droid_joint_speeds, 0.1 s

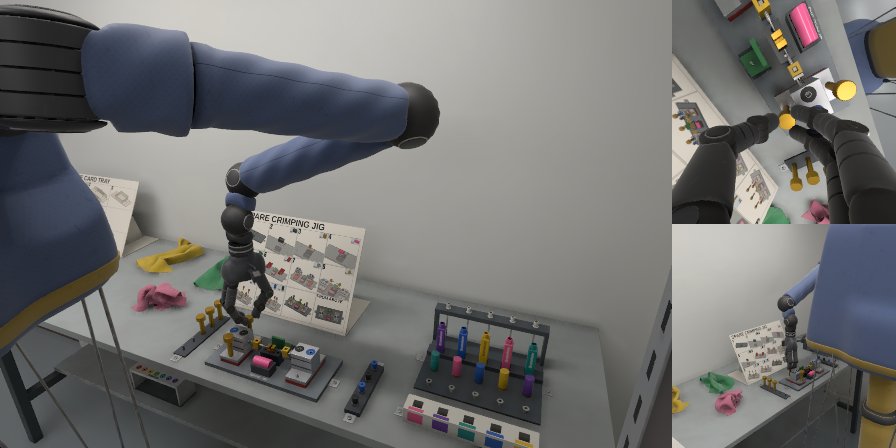R joints 80 37 -117 125 -67 -25 28, 494 -158 900, 0 -1 -100, -84 55 0, 13, tips 0 -18 176, 15 17 177, -15 18 178. Torso joints 916. Base. Camera -276 -783 1543, 83 40 -38, 42 -91 -3

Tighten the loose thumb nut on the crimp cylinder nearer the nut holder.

[-0.11, 0.08, 0.14, 0.00, -0.07, -0.02, 1.74, 1.00, 0.000, 0.019, -0.011, 0.000, -0.018, -0.010, 0.000, 0.000, 0.000, -0.001, 0.000, 0.000, 0.00]
